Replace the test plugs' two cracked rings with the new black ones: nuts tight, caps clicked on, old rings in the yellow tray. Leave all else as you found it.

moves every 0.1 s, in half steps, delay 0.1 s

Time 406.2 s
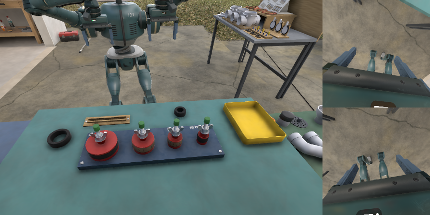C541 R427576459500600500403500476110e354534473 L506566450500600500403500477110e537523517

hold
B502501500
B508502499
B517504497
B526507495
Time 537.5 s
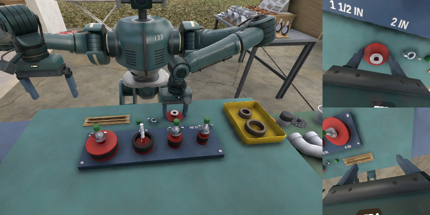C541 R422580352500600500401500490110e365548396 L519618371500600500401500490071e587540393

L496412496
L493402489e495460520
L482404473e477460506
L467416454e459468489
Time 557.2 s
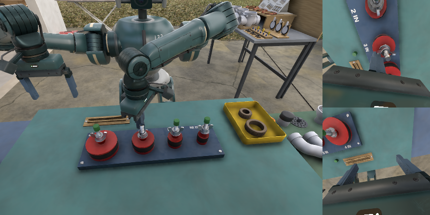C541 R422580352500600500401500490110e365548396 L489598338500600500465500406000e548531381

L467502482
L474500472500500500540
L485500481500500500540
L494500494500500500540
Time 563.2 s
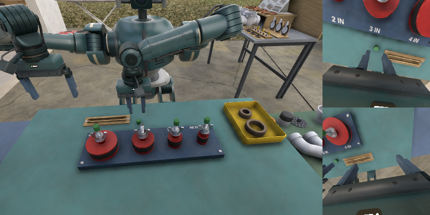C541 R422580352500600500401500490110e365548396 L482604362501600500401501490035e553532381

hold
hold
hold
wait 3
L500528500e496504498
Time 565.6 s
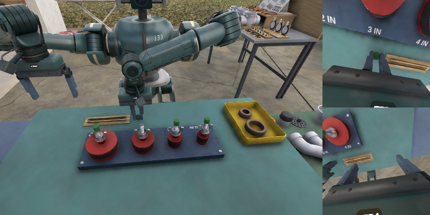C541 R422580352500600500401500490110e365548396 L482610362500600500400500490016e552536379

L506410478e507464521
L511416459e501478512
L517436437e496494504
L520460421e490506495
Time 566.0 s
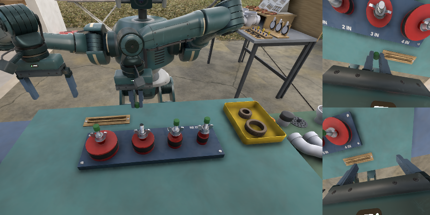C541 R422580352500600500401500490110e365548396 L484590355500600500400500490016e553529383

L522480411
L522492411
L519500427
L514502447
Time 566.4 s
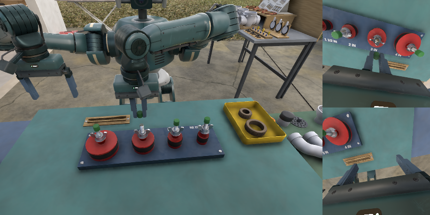C541 R422580352500600500401500490110e365548396 L489586336500600501400500490016e550532381

L506502472
hold
hold
hold
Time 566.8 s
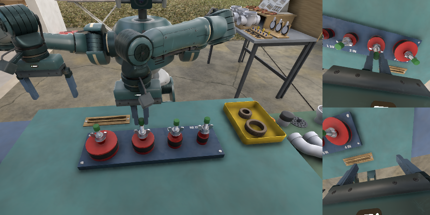C541 R422580352500600500401500490110e365548396 L490586331500600500400500490016e548534379

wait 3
L500506500
L500510500
L500512500
L500510500
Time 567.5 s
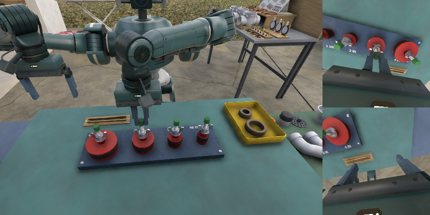C541 R422580352500600500401500490110e365548396 L490587331500600500400500490016e548535379

L500506500
L500504500
hold
hold
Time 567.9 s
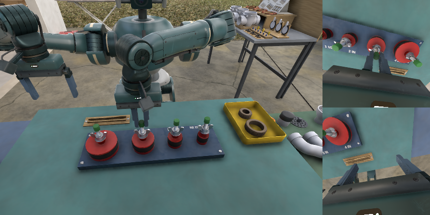C541 R422580352500600500401500490110e365548396 L490589331500600500400500490016e548535379

hold
L500506500
L500514500
L500518500
L500520500
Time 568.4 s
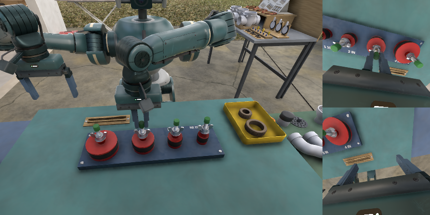C541 R422580352500600500401500490110e365548396 L490590331500600500400500490016e548536379

L500520500
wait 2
L502514500
L502508500
L502502500
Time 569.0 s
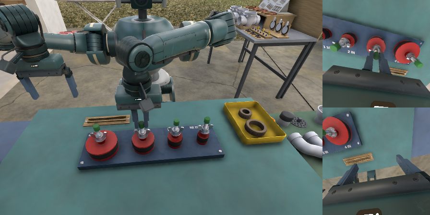C541 R422580352500600500401500490110e365548396 L490590331500600500401500490016e549536379

L500498500
L500496500
hold
hold
L502496500500500500515
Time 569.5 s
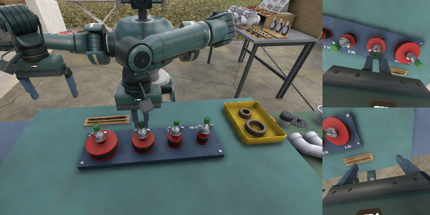C541 R422580352500600500401500490110e365548396 L490590331500600500400500490016e548536379

hold
hold
hold
L504484502500500500540
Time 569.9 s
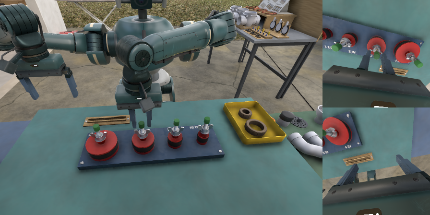C541 R422580352500600500401500490110e365548396 L490589331500600500400500490031e548536379

L514452507500500500540e509472517
L537442521500500500540
L567458539500500500540
L589478549500500500540
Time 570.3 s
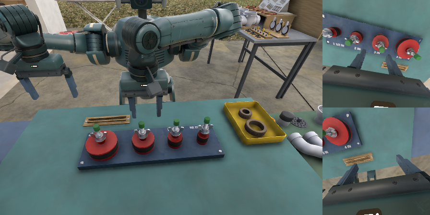C541 R422580352500600500401500490110e365548396 L496580335500600500400500490063e552531382

L595492551500500500540
L594500553500500500534
L594502555e592498553
L596500555e588502559
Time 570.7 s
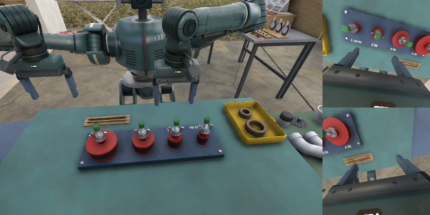C541 R422580352500600500401500490110e365548396 L517579346500600499400500490099e574529390

L594500553e584512560
L596500553e580520564
L596500553e575524570
L585502548e561524565
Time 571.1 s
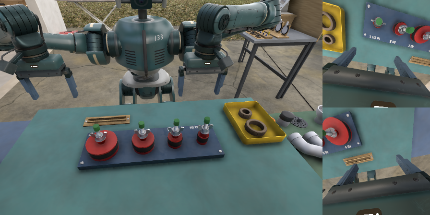C541 R422580352500600500401500490110e365548396 L538579358499600499400499490110e593531404

L567502537
L544500523
L519500509
hold
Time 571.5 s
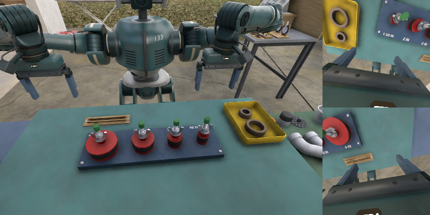C541 R422580352500600500401500490110e365548396 L550579365499600499400499490110e604536416

hold
L500500500
hold
hold
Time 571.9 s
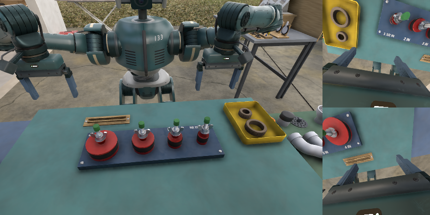C541 R422580352500600500401500490110e365548396 L550579365500600500400500490110e604536416

hold
hold
hold
hold
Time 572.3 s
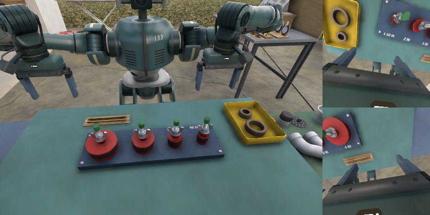C541 R422580352500600500401500490110e365548396 L550579365500600500400500490110e604536416

done
